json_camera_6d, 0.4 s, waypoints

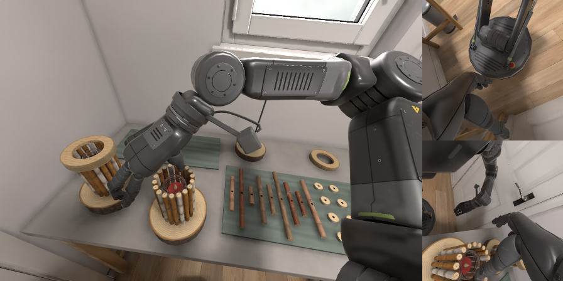R -110 81 295, -25 64 72, -74 36 -57, 96, tips 15 -12 123, 24 105 124, 7 106 126, -10 40 66, -22 39 60. L -341 505 349, -54 66 52, -84 -42 -33, 96, tips 15 12 123, 21 -106 124, 4 -106 125, -13 -107 122, -28 -104 102. Base. Head -24 32. Camera 1272, 7 -76 -65
{"right": {"position": [-0.110, 0.081, 0.295], "rotation": [0.624, 0.679, -0.386, -0.740, 0.355, -0.571], "gripper": 0.096, "thumb": [0.015, -0.012, 0.123], "index": [0.024, 0.105, 0.124], "middle": [0.007, 0.106, 0.126], "ring": [-0.010, 0.040, 0.066], "little": [-0.022, 0.039, 0.060]}, "left": {"position": [-0.341, 0.505, 0.349], "rotation": [0.001, 0.617, -0.787, -0.843, -0.423, -0.334], "gripper": 0.096, "thumb": [0.015, 0.012, 0.123], "index": [0.021, -0.106, 0.124], "middle": [0.004, -0.106, 0.125], "ring": [-0.013, -0.107, 0.122], "little": [-0.028, -0.104, 0.102]}, "base": [0.000, 0.000, 0.000], "head": [-0.423, 0.558]}

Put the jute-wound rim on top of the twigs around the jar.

{"right": {"position": [-0.039, 0.059, 0.327], "rotation": [0.401, 0.743, -0.535, -0.891, 0.182, -0.416], "gripper": 0.072, "thumb": [0.015, 0.006, 0.124], "index": [0.024, 0.089, 0.125], "middle": [0.006, 0.092, 0.125], "ring": [-0.010, 0.041, 0.066], "little": [-0.021, 0.039, 0.060]}, "left": {"position": [-0.340, 0.505, 0.349], "rotation": [0.001, 0.617, -0.787, -0.842, -0.423, -0.333], "gripper": 0.096, "thumb": [0.015, 0.012, 0.123], "index": [0.021, -0.106, 0.124], "middle": [0.004, -0.106, 0.125], "ring": [-0.013, -0.107, 0.122], "little": [-0.028, -0.104, 0.102]}, "base": [0.000, 0.000, 0.000], "head": [-0.423, 0.558]}
